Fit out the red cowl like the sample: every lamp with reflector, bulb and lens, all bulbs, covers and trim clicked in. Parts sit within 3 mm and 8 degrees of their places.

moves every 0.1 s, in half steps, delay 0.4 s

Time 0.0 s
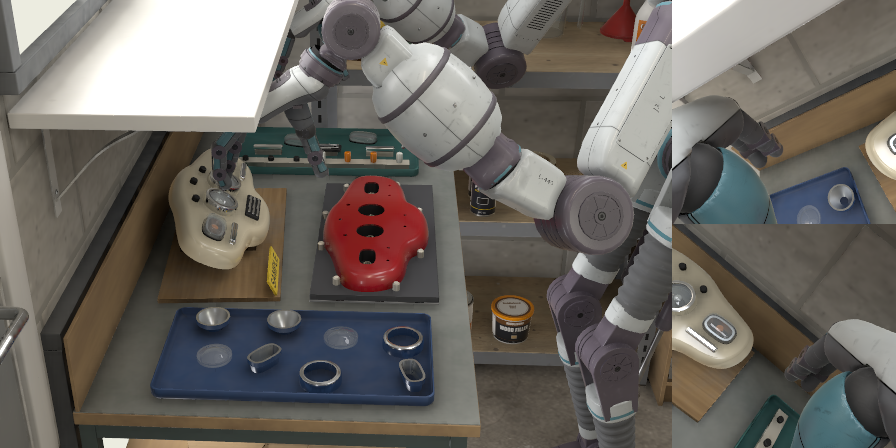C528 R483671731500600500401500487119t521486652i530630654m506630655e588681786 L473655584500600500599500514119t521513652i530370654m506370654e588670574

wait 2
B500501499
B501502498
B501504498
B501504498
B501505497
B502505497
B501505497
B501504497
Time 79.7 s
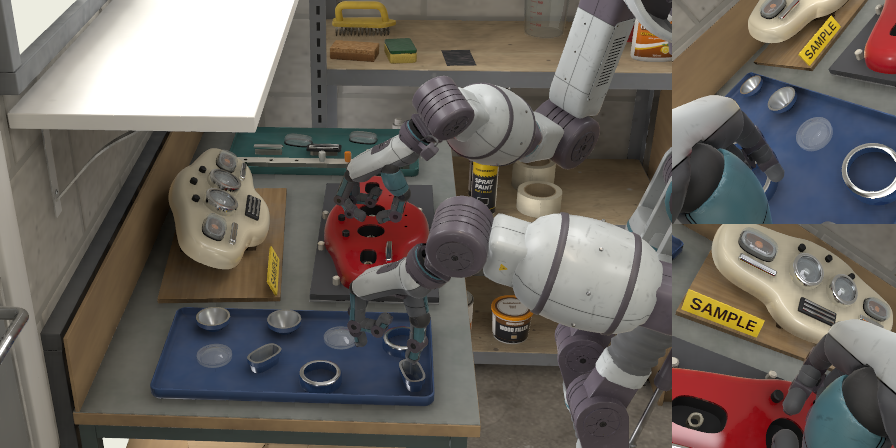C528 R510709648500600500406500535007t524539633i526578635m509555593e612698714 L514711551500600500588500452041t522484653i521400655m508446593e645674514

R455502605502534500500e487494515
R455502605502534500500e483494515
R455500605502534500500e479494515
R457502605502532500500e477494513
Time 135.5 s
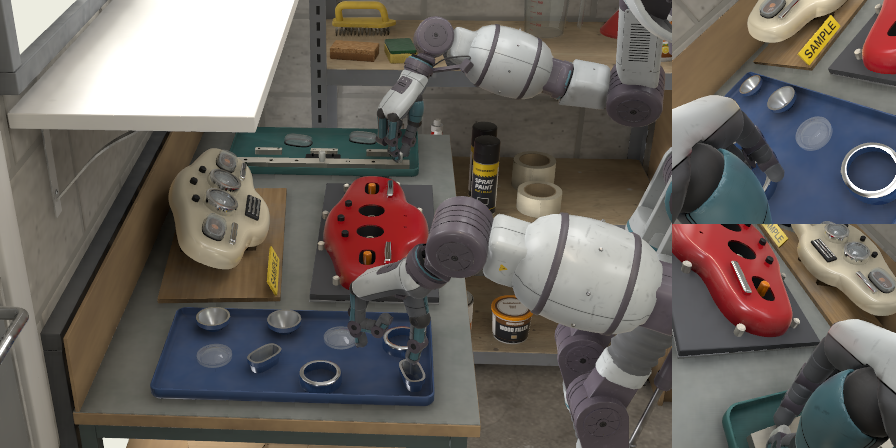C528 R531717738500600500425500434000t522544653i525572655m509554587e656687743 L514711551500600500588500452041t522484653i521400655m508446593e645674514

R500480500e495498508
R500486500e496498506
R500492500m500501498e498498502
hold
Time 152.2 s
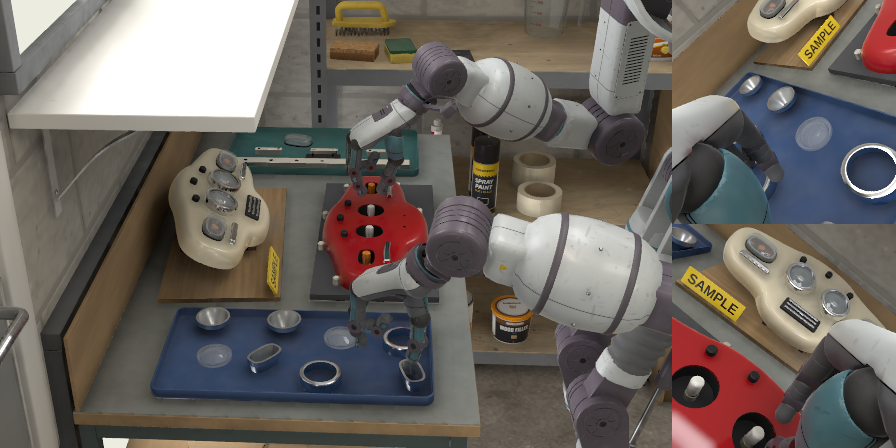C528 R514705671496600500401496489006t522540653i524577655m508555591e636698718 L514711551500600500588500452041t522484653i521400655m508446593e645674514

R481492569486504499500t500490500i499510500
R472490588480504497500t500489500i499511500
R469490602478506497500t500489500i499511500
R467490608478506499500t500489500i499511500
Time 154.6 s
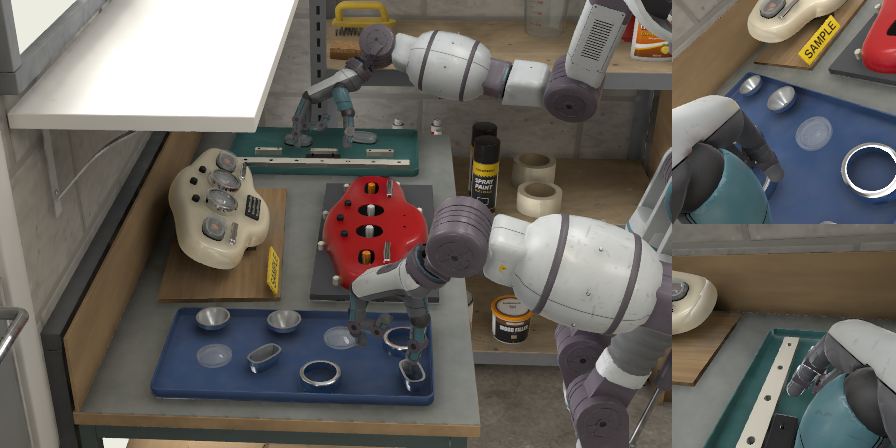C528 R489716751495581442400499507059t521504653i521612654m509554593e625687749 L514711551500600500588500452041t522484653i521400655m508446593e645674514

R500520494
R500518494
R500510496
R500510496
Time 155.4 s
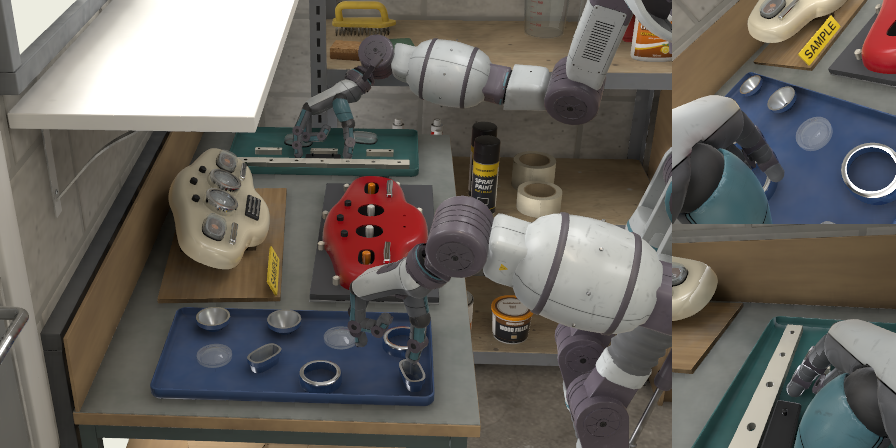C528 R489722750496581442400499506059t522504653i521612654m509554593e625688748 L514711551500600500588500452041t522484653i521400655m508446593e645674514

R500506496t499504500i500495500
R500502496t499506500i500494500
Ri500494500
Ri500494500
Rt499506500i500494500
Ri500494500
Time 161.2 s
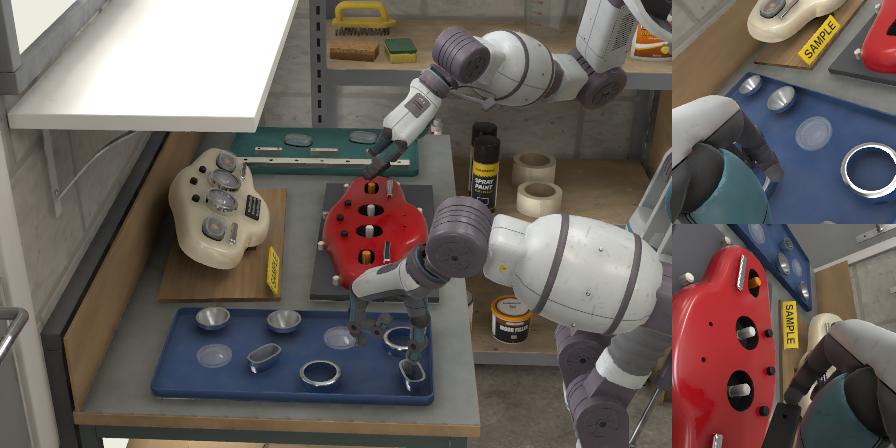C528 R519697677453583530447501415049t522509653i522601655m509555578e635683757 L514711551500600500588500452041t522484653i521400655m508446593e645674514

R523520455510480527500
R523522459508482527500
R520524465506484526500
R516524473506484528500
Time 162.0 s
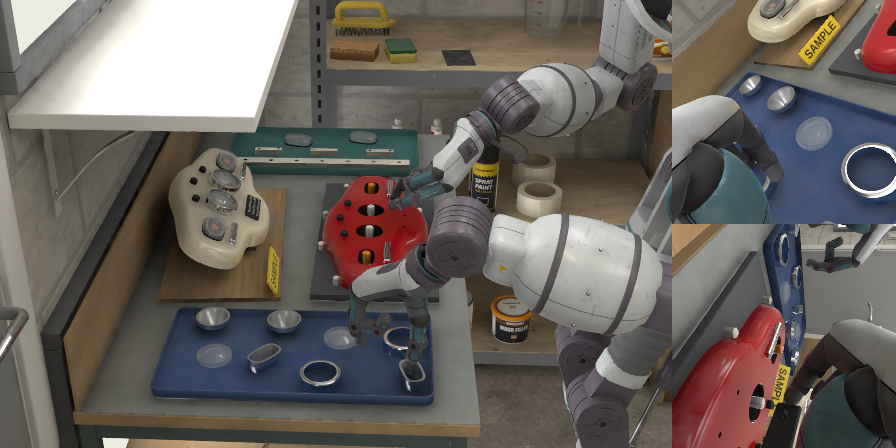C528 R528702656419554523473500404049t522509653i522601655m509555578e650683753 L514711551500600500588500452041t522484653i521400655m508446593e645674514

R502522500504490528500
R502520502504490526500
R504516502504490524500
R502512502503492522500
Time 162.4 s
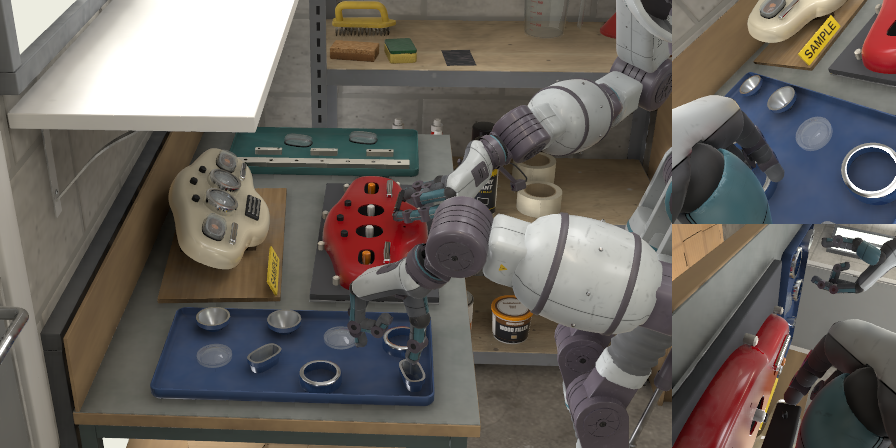C528 R529707654408536517481500402049t522509653i522601655m509555578e661682751 L514711551500600500588500452041t522484653i521400655m508446593e645674514

R500508502501494518500
R500506500501494516500
hold
R500502500502500504500
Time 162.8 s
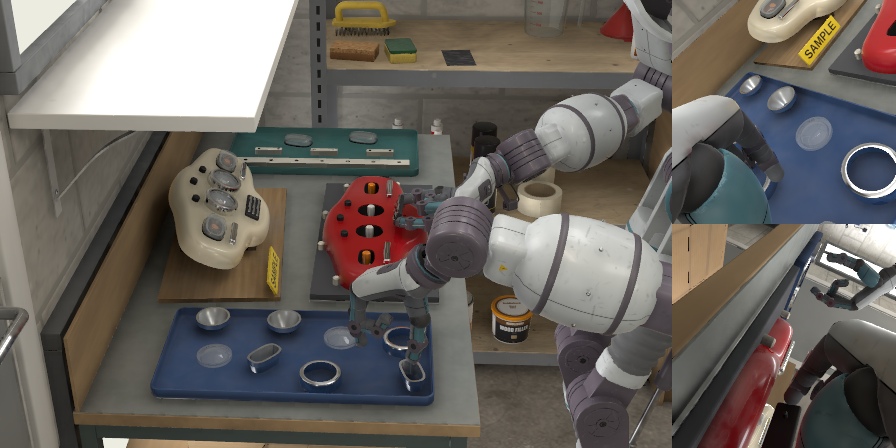C528 R529710654402516511489500401049t522509653i522601655m509555578e675682741 L514711551500600500588500452041t522484653i521400655m508446593e645674514

R500500502
hold
R500500500
R500504500
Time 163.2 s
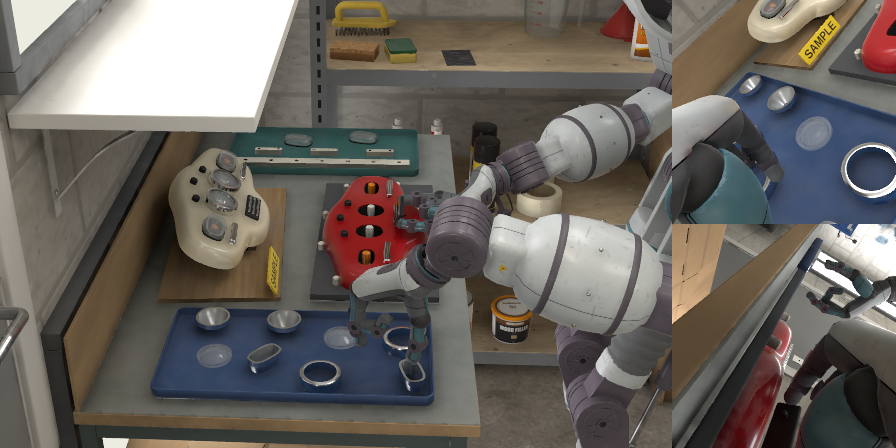C528 R529710653401508508492500400049t522509653i522601655m509555578e679683735 L514711551500600500588500452041t522484653i521400655m508446593e645674514

R500508500
R500510500
R498508500
R500506500
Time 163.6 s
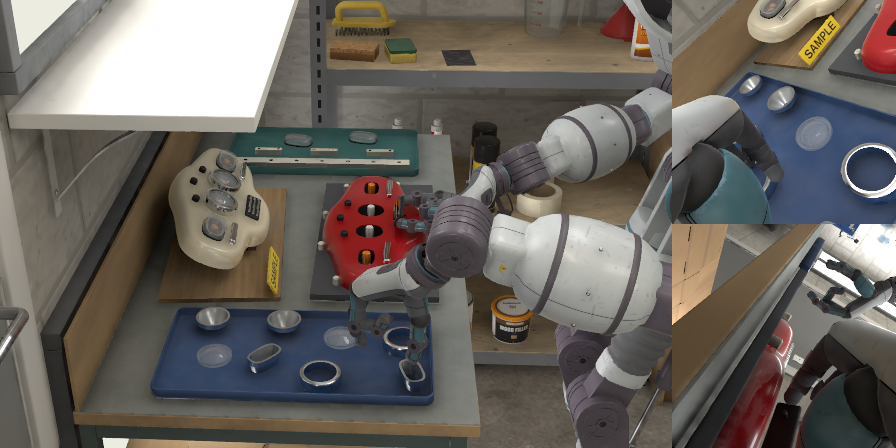C528 R529710654401508508492501400049t522509653i522601655m509555578e680683734 L514711551500600500588500452041t522484653i521400655m508446593e645674514

R500504500
R500504500500500498500
hold
hold
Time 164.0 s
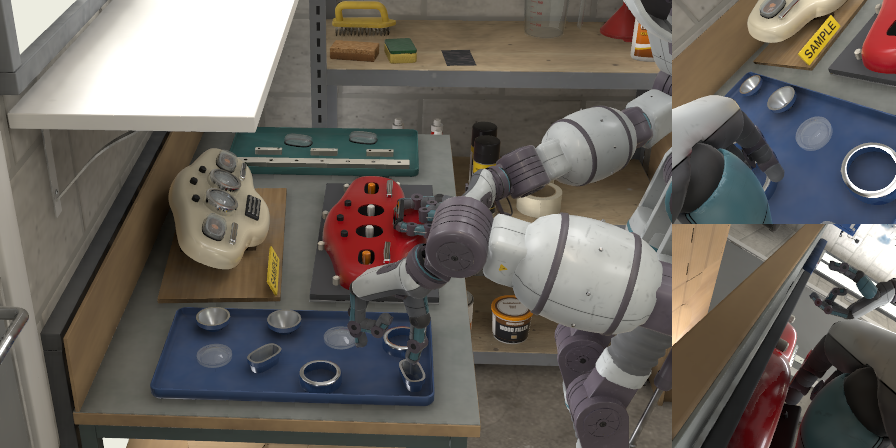C528 R529712654401508508492501400049t522509653i522601655m509555578e680683733 L514711551500600500588500452041t522484653i521400655m508446593e645674514

hold
hold
R500502500
hold
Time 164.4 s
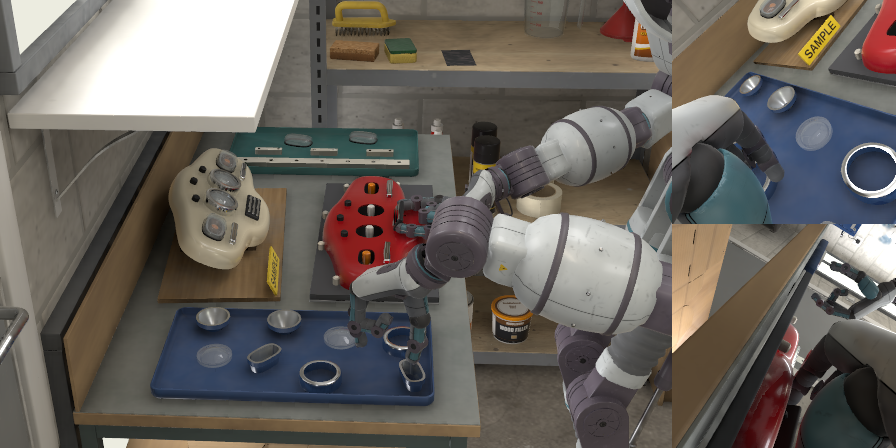C528 R529713654401509508492501400049t522509653i522601655m509555578e680683733 L514711551500600500588500452041t522484653i521400655m508446593e645674514

hold
hold
R500502500
R500504500
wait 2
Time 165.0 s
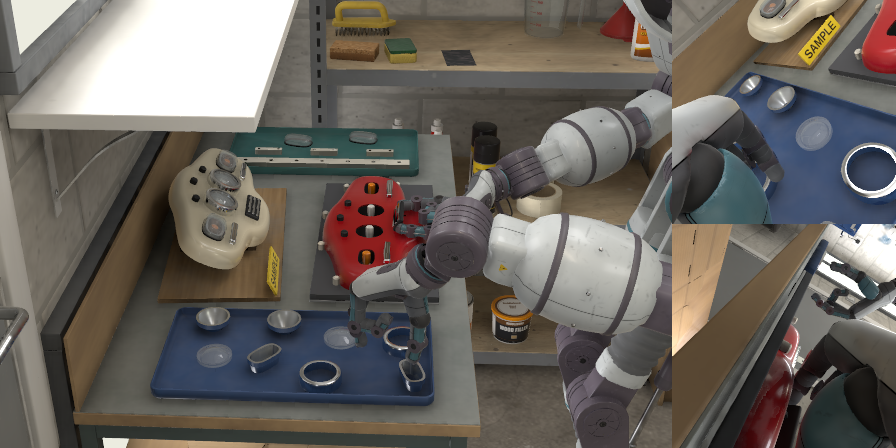C528 R529713654401509508492501400049t522509653i522601655m509555578e680683733 L514711551500600500588500452041t522484653i521400655m508446593e645674514

hold
Rt500506500i500495500
Rt501500500i501500500
Rt500499500i500501500
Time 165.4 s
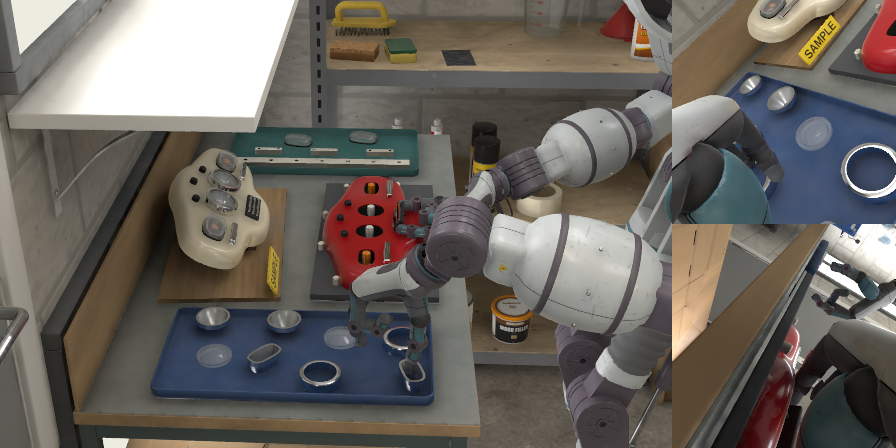C528 R529713654401509508492501400049t522509653i521601654m509555578e680683733 L514711551500600500588500452041t522484653i521400655m508446593e645674514

hold
Rt500499500i500501500
hold
Rt500495500i500505500m500500501
Rt500492500i500511500m500499507
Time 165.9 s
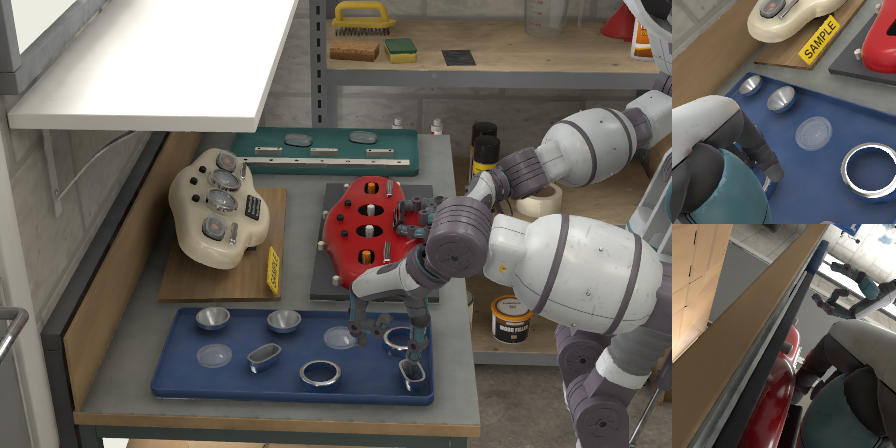C528 R529714654401509508492501400051t522508653i521602655m509555578e680683733 L514711551500600500588500452041t522484653i521400655m508446593e645674514

Rt500495500i501512500m500498509
Ri501509500m500499509
Rt500502500i501501500m500500508
R500498500t500503500i500497500
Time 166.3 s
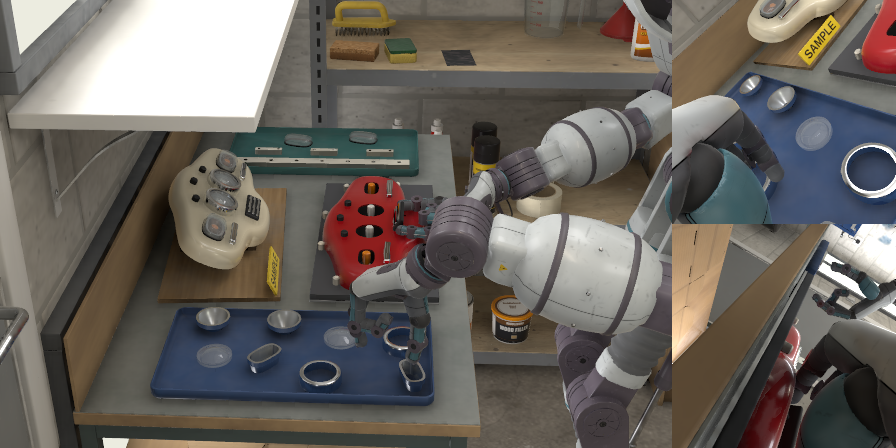C528 R529714654401509508492501400054t521506653i521604655m509555579e680683733 L514711551500600500588500452041t522484653i521400655m508446593e645674514

R500494500t500510501i500489501m500501500
R500488500t501517501i501483501m500500496
R500484500498500496500t500499500i500501500m500500501
R498484500497500486500
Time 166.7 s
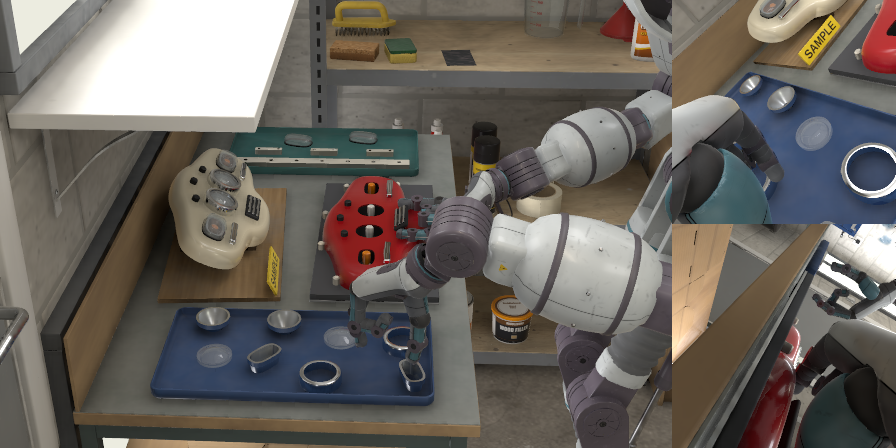C528 R529714654401509508492501400063t521501653i522616655m509554590e680683733 L514711551500600500588500452041t522484653i521400655m508446593e645674514

R494482502498500476500t499493499i499508499
R494482504498498468500t500497499i500503499
R494482506497498462500i500500499
R496484506497500460500i500499500
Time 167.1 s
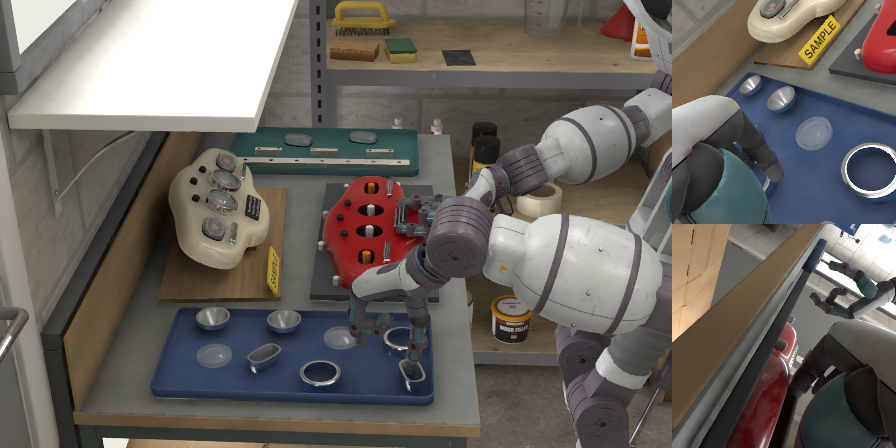C528 R529711654401511509491500400052t521508654i522608655m509554591e676682740 L514711551500600500588500452041t522484653i521400655m508446593e645674514

R496482504497500460500
R494482502497498460500
R492482501495498460500
R490482503495500460500
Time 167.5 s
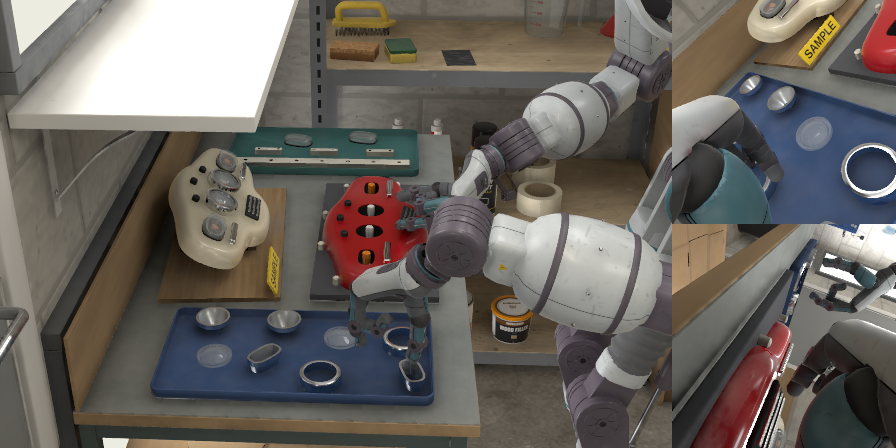C528 R528709654405531508492500400059t521504653i522612654m509554593e657678759 L514711551500600500588500452041t522484653i521400655m508446593e645674514

R490484501497500460500
R492486499497498460500
R492490499497498460500
R490492499495500460500
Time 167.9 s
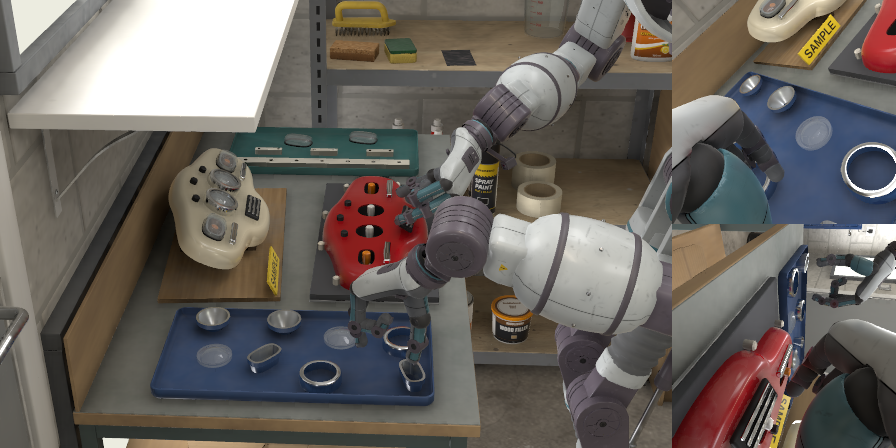C528 R528706655418556507492500400059t521504653i521612655m509554593e634672772 L514711551500600500588500452041t522484653i521400655m508446593e645674514

R488494499495500460500
R488494499495500460500
R490494499495500460500
R490496497497500460500
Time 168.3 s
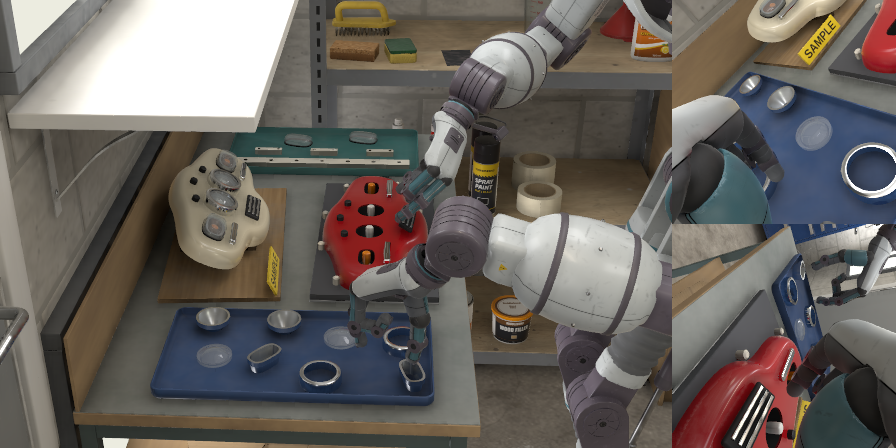C528 R527705655437577505492500400059t521504653i521612655m509554593e617666777 L514711551500600500588500452041t522484653i521400655m508446593e645674514

R488496497497500462500
R488498499495500462500
R488498499495502460500
R490498499497502460500
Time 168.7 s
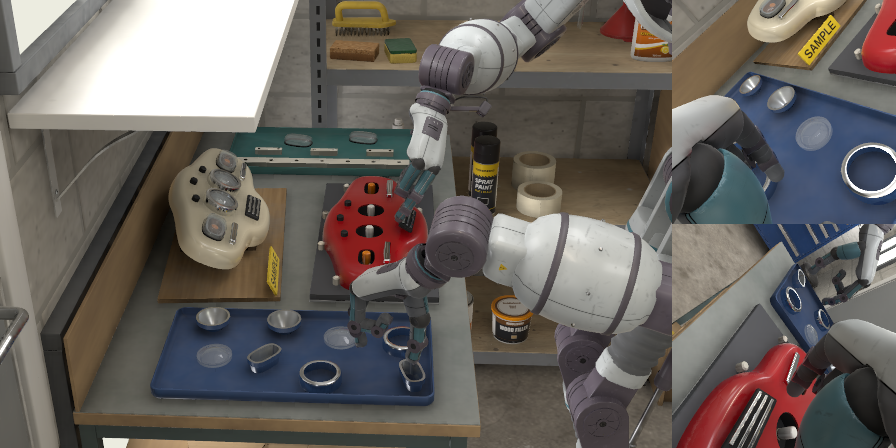C528 R527704655461592503492500400059t521504653i521612655m509554593e603662777 L514711551500600500588500452041t522484653i521400655m508446593e645674514

R490500499497500462500
R490502501497500462500
R490500499496500464500
R492500499498500470500
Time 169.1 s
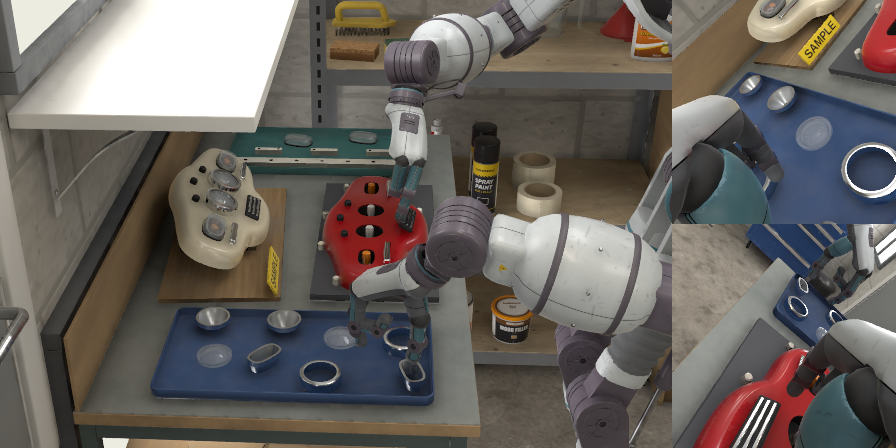C528 R526704655488599500492499400059t521504653i521612655m509554593e593660775 L514711551500600500588500452041t522484653i521400655m508446593e645674514

R496500500499500480500
hold
hold
R504504500501502508500
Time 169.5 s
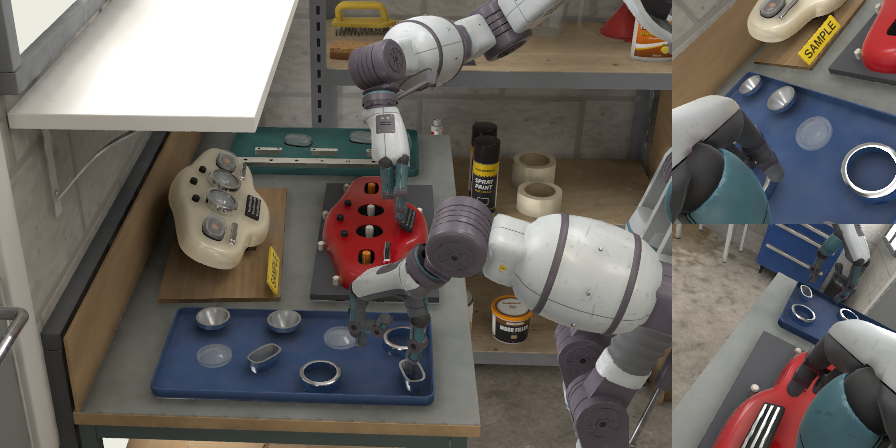C528 R526704655518598497492499400059t521504653i521612655m509554593e583661770 L514711551500600500588500452041t522484653i521400655m508446593e645674514

R508508499501506516500
R516512495502510524500
R522512493504512530500
R522512493504510532500
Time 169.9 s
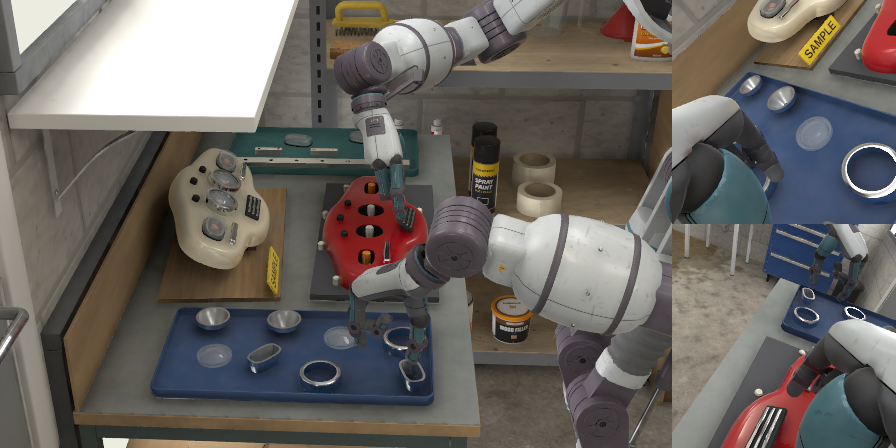C528 R526704655524597497492499400059t521504653i521612655m509554593e582661769 L514711551500600500588500452041t522484653i521400655m508446593e645674514

R518512495504508528500
R510520495501506516500
R504526498
R502522500
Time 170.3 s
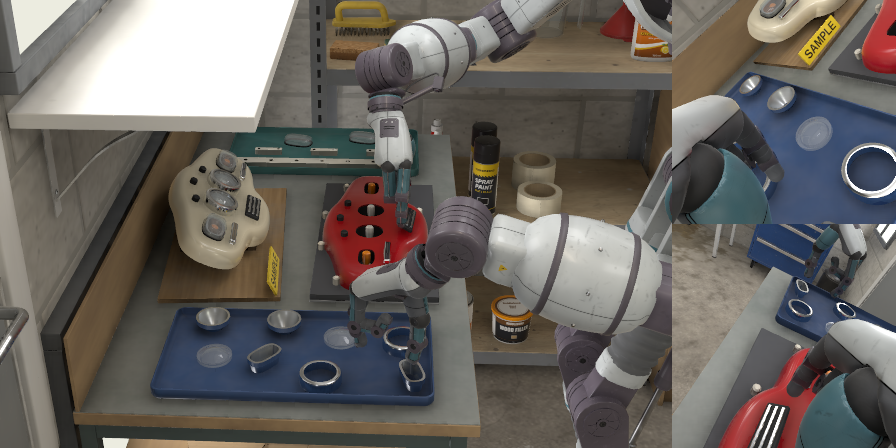C528 R528706654509600498486500401059t521504653i521612655m509554593e589662772 L514711551500600500588500452041t522484653i521400655m508446593e645674514

R500510500
R500504500
Rt500501500
Rt500501501
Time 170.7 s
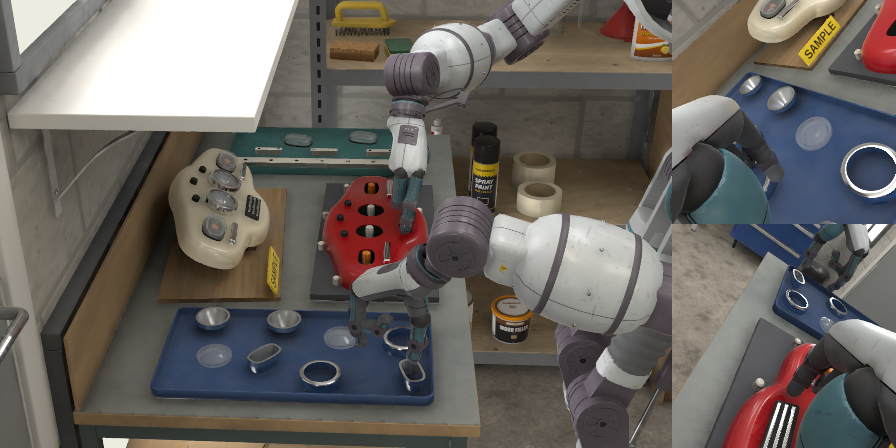C528 R530710653496600499481499402059t521504653i521612655m509554593e596663773 L514711551500600500588500452041t522484653i521400655m508446593e645674514

hold
hold
hold
R498498500i500498500
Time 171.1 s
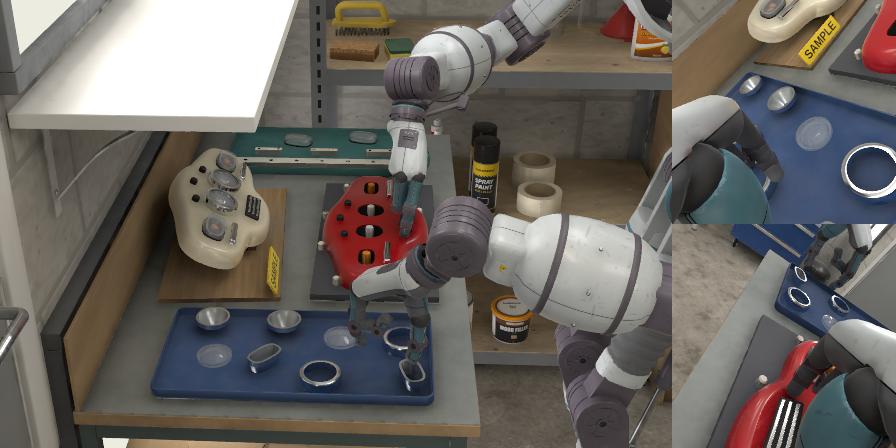C528 R530711653496600500481499402059t521504653i521612655m509554593e596663773 L514711551500600500588500452041t522484653i521400655m508446593e645674514

R498494500t500503500i500495500
Ri500495500
Rt500503500i500495500
Rt500503500i500495500
Rt500503500i500495500
Rt500503500i500495500
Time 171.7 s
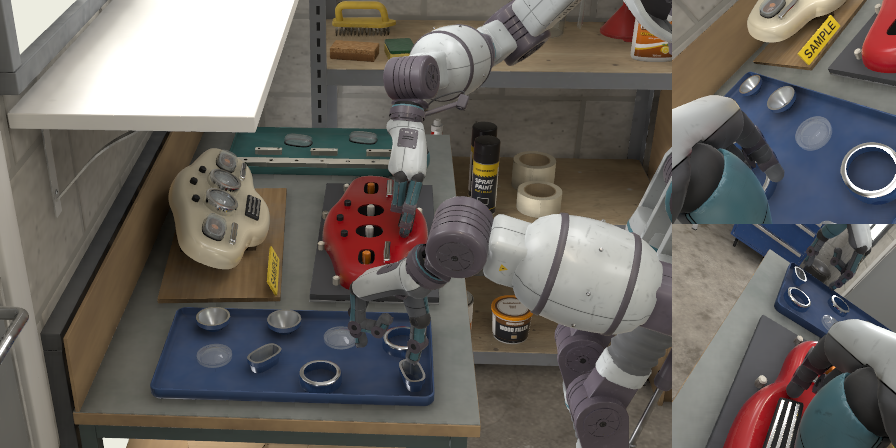C528 R530711653496600500481499402057t521505654i521610655m509554593e596663773 L514711551500600500588500452041t522484653i521400655m508446593e645674514

Rt500501500i500498500
Rt500504500i500495500m500500498
Rt500508500i501491500m500499496
Rt500509500
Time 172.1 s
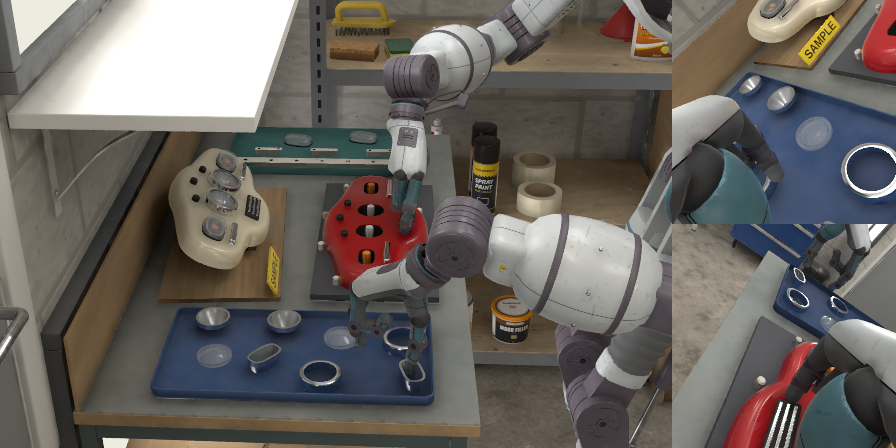C528 R529711653496600499481499402051t521508654i521603655m509554593e596663773 L514711551500600500588500452041t522484653i521400655m508446593e645674514

Rt500510500i501490500m500500496
Rm500500496
Rt501510500m500500496
Rm500500496
hold
Rm500500496
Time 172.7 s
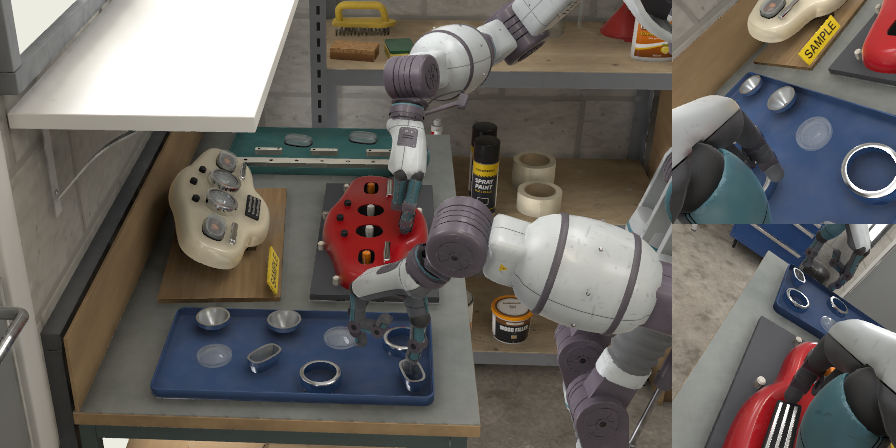C528 R529711653496600499481499402049t521508653i521602655m509553588e596663773 L514711551500600500588500452041t522484653i521400655m508446593e645674514

R500498500
R500496500
R500494500m500502498
R500492500
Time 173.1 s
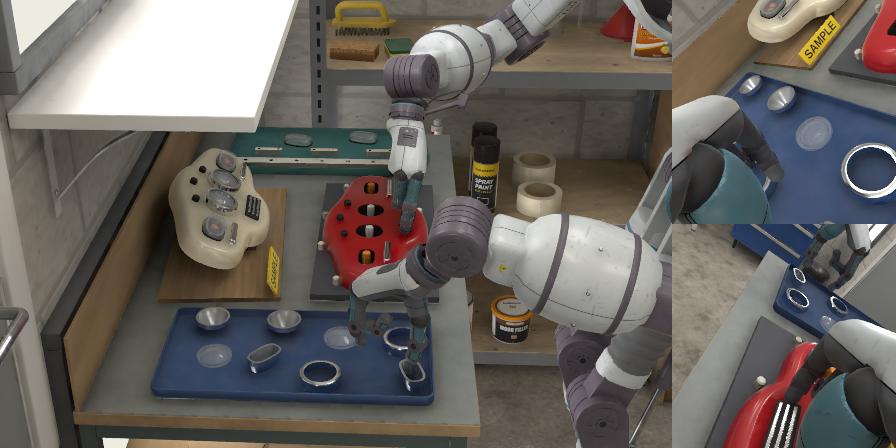C528 R529711653496600499481499402049t521509653i521602655m509554583e596663773 L514711551500600500588500452041t522484653i521400655m508446593e645674514

R496494502499498490500
R492496505497494478500
R486498507496494470500
R486496507496494468500
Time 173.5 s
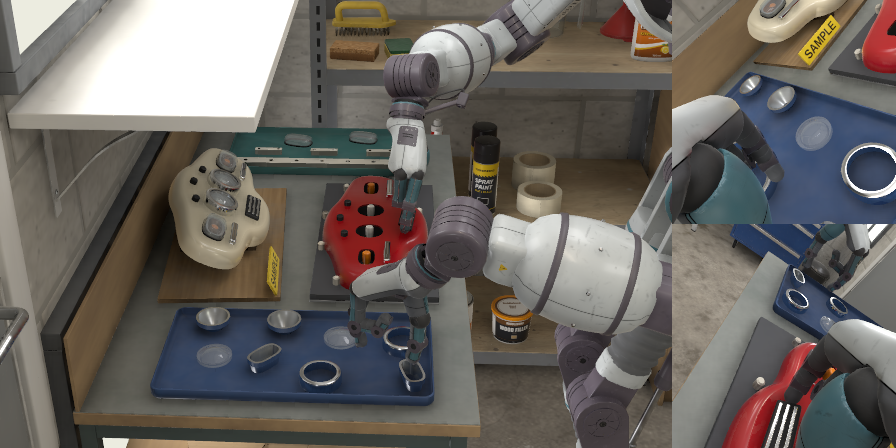C528 R529710653496600499481499402049t521509653i521602655m509554580e595663774 L514711551500600500588500452041t522484653i521400655m508446593e645674514

R487496507496494468500
R489498507496494468500
R492500505496494468500
R492500501496494470500
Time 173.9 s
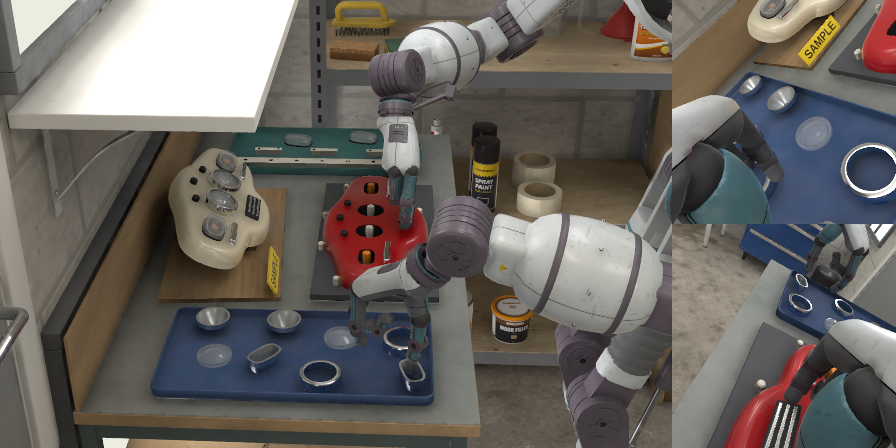C528 R529709654509600498484499401050t521509653i521602655m509556579e591662772 L514711551500600500588500452041t522484653i521400655m508446593e645674514

R492502499496494474500
R494502500497494478500
hold
R500500500500500496500
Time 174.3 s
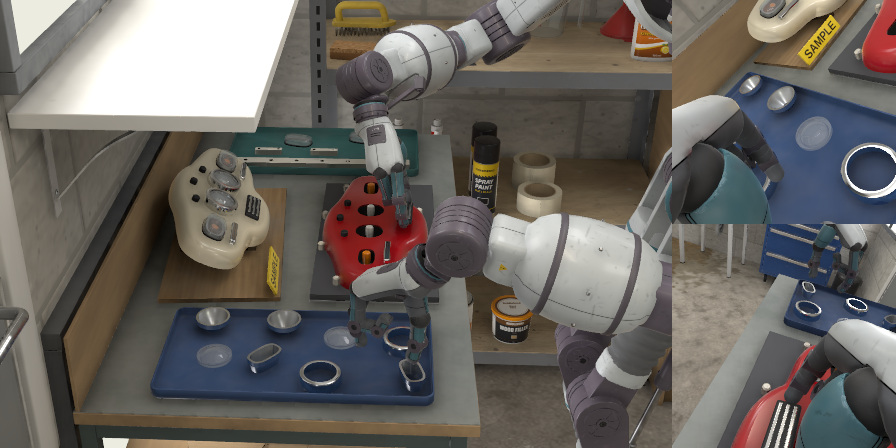C528 R527708656534594495489499401050t521509653i521602655m509556579e582662767 L514711551500600500588500452041t522484653i521400655m508446593e645674514

hold
hold
R500506498
R500512498500498498500
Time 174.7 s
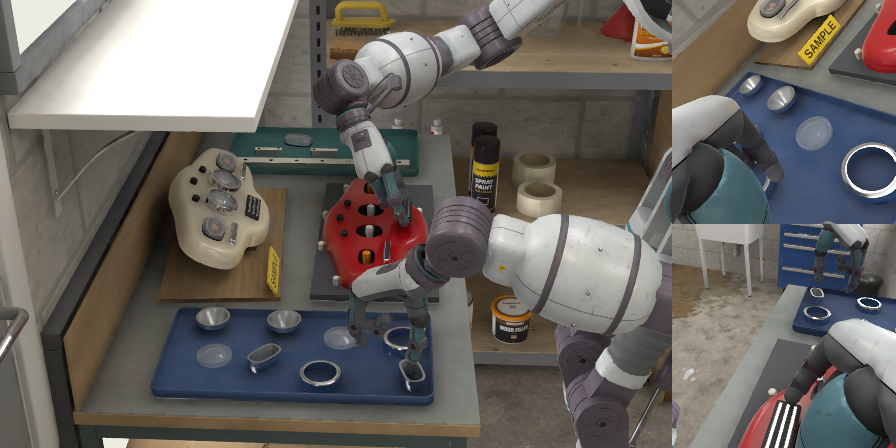C528 R527708656546589495492499400050t521509653i521602655m509556579e579663764 L514711551500600500588500452041t522484653i521400655m508446593e645674514

R500512498
R498510500
R500508502
R502508502
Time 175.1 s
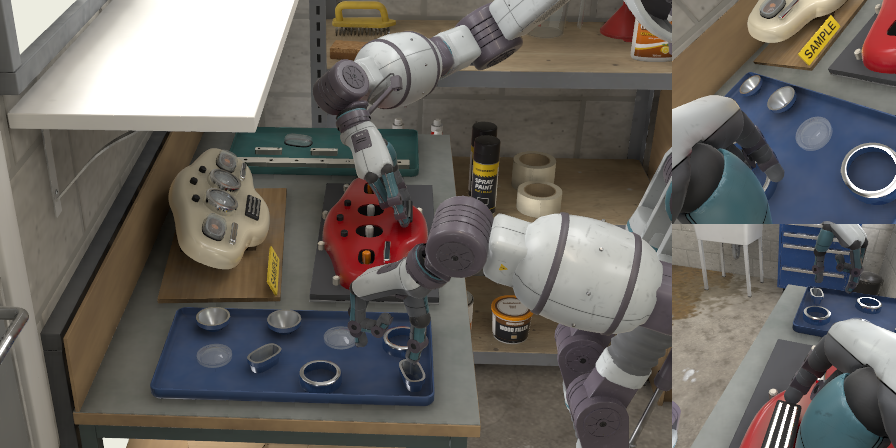C528 R527709656546589495492499400050t521509653i521602655m509556579e579663764 L514711551500600500588500452041t522484653i521400655m508446593e645674514

R500506500
hold
hold
hold
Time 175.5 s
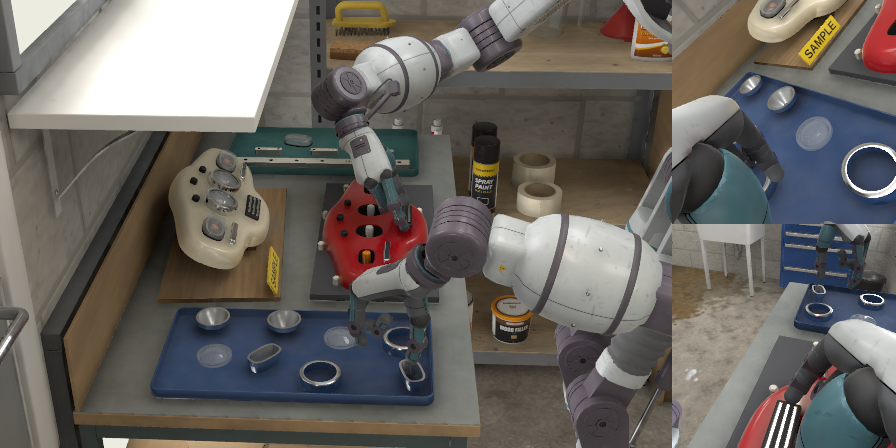C528 R527711655547588495492499400050t521509653i521602655m509556579e579664763 L514711551500600500588500452041t522484653i521400655m508446593e645674514

Rt499510500
hold
hold
R500502498
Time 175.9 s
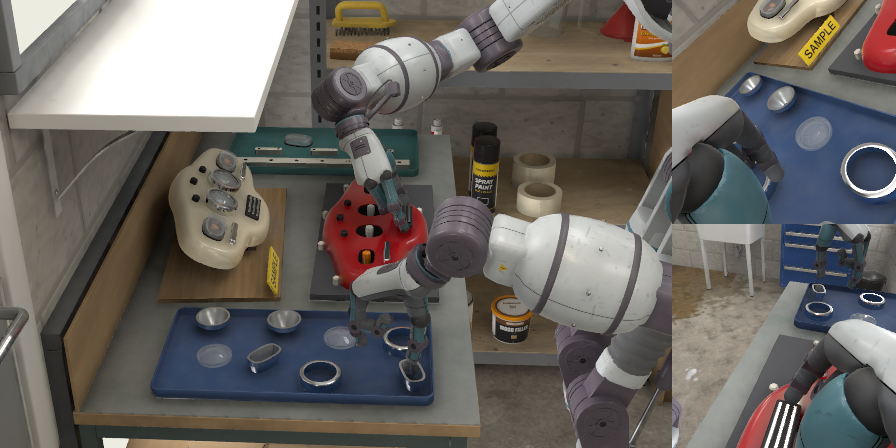C528 R527711655547588495493499400050t522508653i521602655m509556579e579664763 L514711551500600500588500452041t522484653i521400655m508446593e645674514

R502502498
hold
R502504502
hold
R500504502
hold
R498504500
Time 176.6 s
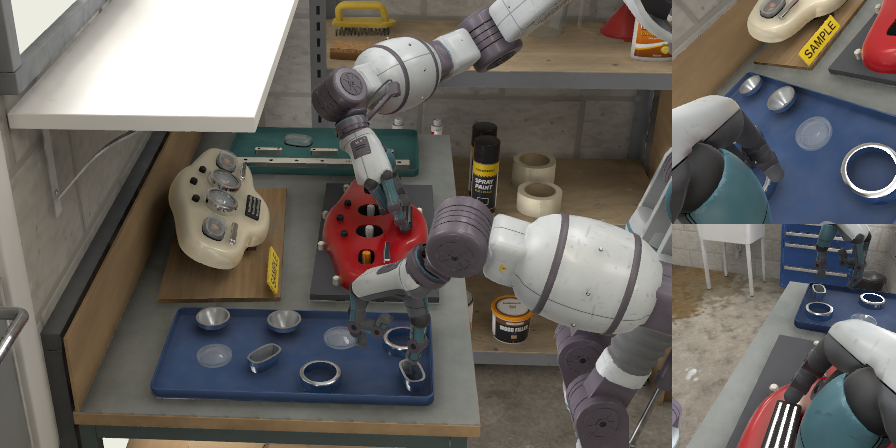C528 R527711655547588495493499400050t522508653i521602655m509556579e579664763 L514711551500600500588500452041t522484653i521400655m508446593e645674514

hold
R500504498
R504502496t497510499
R504502498
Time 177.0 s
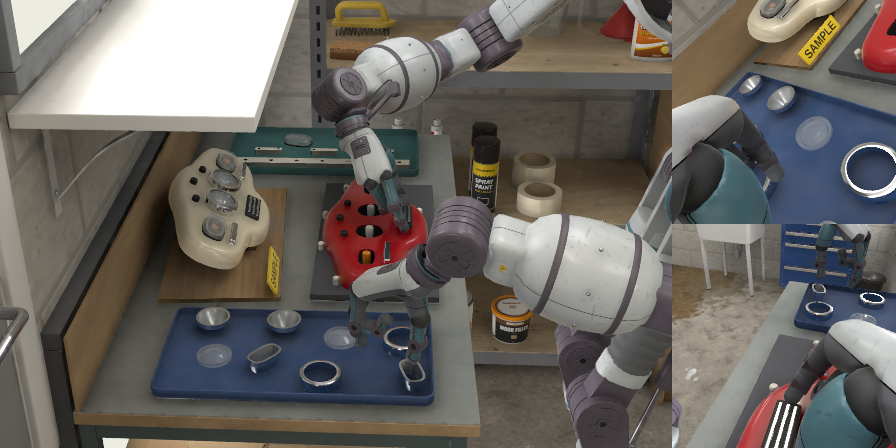C528 R527711655547588496492499400050t522508653i521602655m509556579e579664763 L514711551500600500588500452041t522484653i521400655m508446593e645674514

R504502502
R502504504
R500504504
hold
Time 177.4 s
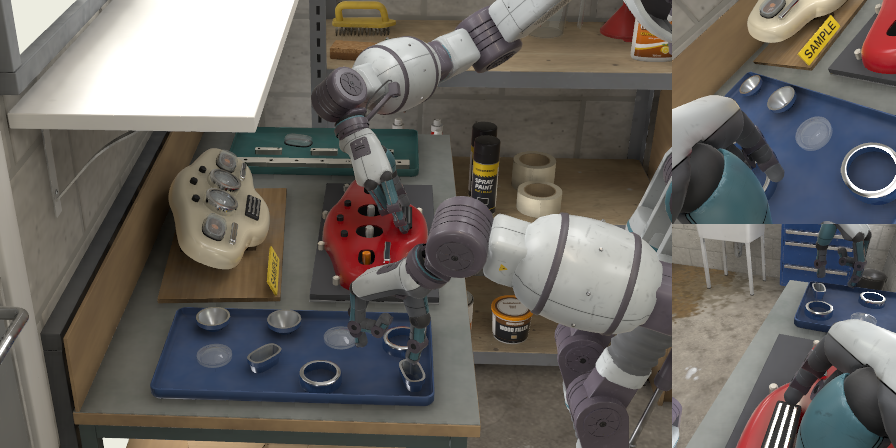C528 R527711655547588496493499400050t521508653i521602655m509556579e579664763 L514711551500600500588500452041t522484653i521400655m508446593e645674514

R498504500
hold
hold
hold
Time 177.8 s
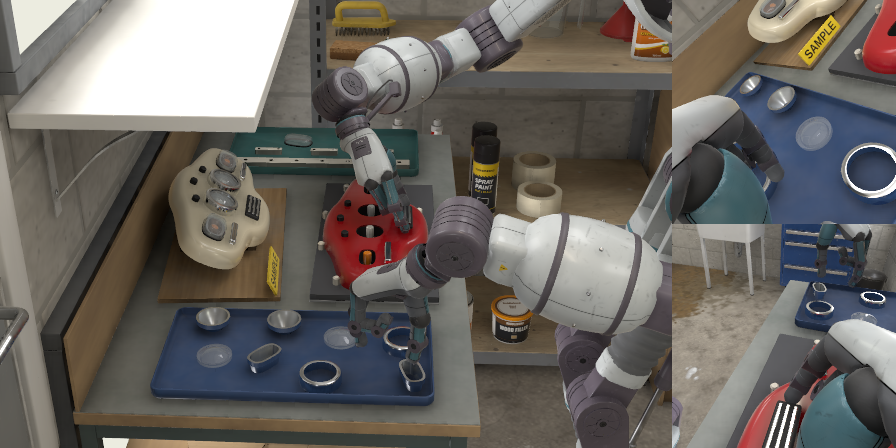C528 R527711656547588496492499400050t521509653i521602655m509556579e579664763 L514711551500600500588500452041t522484653i521400655m508446593e645674514

R500500500
R500498502
R496494502
R490492501t500510500
R480494501
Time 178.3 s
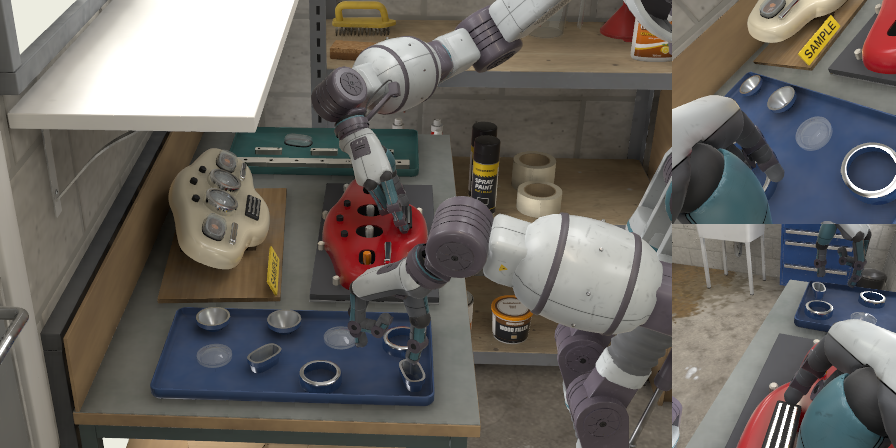C528 R527711655547588496492500400050t521508653i521602655m509556579e579664763 L514711551500600500588500452041t522484653i521400655m508446593e645674514

R476498500
R478500501
R484500501t502510501
hold
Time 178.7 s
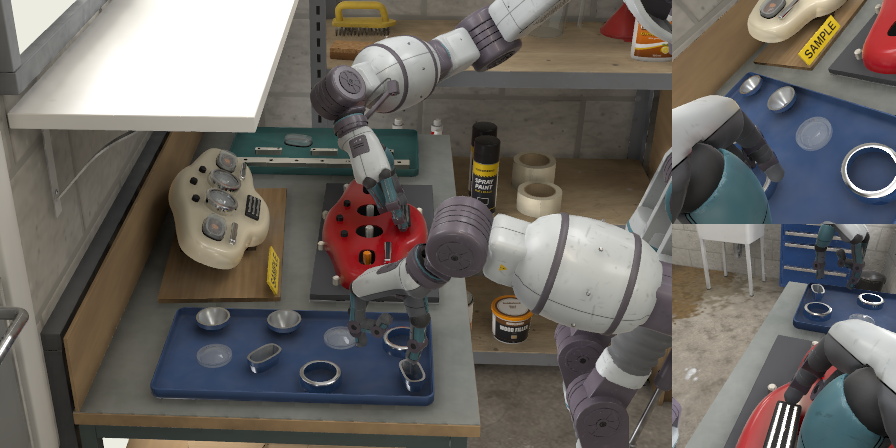C528 R526710656547588495492499400050t519509653i521602655m509556579e578664763 L514711551500600500588500452041t522484653i521400655m508446593e645674514

hold
hold
R506500500500502500500
R514500499
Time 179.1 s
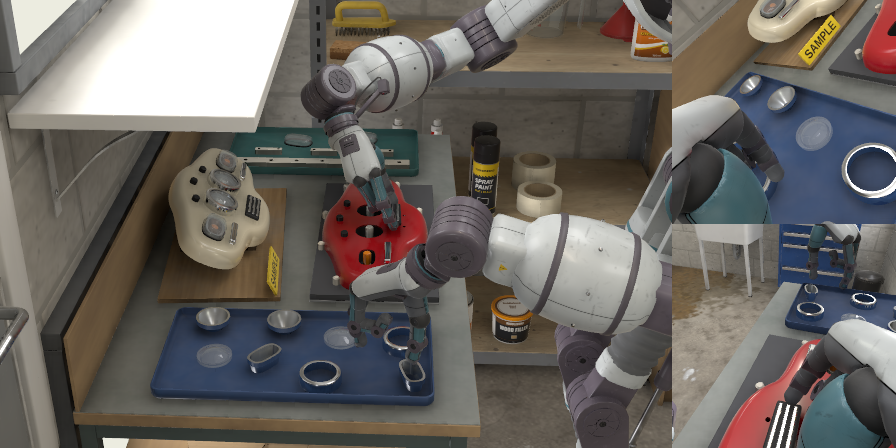C528 R522710656547588495493499400050t520508653i521602655m509556579e576663761 L514711551500600500588500452041t522484653i521400655m508446593e645674514

R522500497
R524500498
R520502499
R512502499
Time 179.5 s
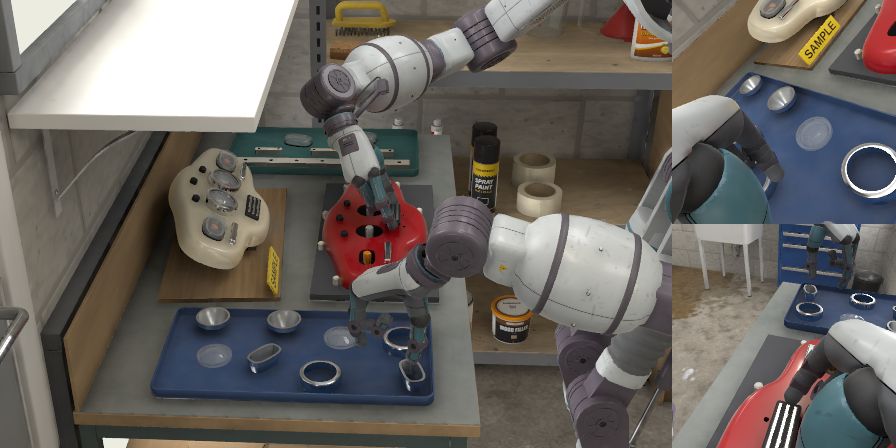C528 R522710656547588495492499400050t521508653i521602655m509556579e576663761 L514711551500600500588500452041t522484653i521400655m508446593e645674514

R506502498
R502502500
hold
hold
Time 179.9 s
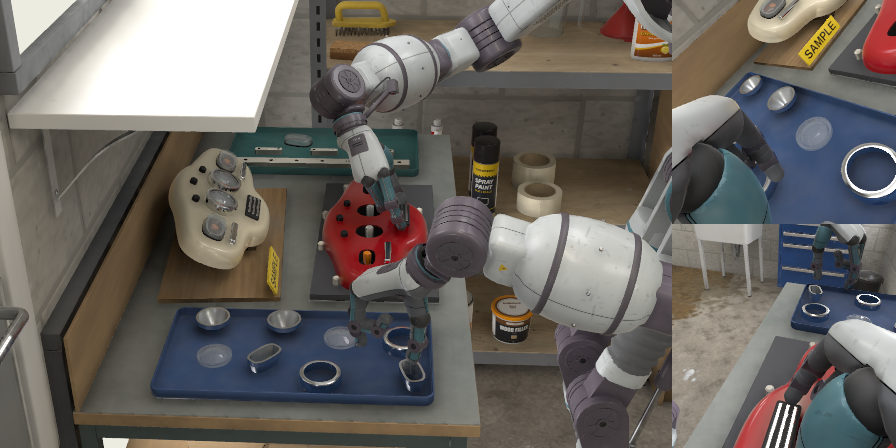C528 R526710655547588495492499400050t521508653i521602655m509556579e579664763 L514711551500600500588500452041t522484653i521400655m508446593e645674514

hold
R498502500
hold
hold
